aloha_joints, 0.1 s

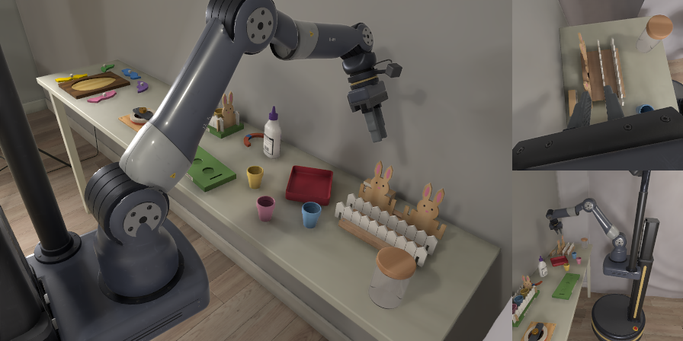R joints -4 48 52 -31 82 81, 642 -78 1075, 3 -52 -86, -95 -27 13, 24. Torso joints 534. Base. Camera -64 -529 1501, 50 66 -56, 81 -59 2
[-0.064, 0.835, 0.911, -0.549, 1.425, 1.415, 0.21, 0.534, 0.000, 0.000, 0.000]

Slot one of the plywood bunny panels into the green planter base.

[-0.083, 0.875, 0.865, -0.503, 1.395, 1.535, 0.21, 0.534, 0.000, 0.000, 0.000]
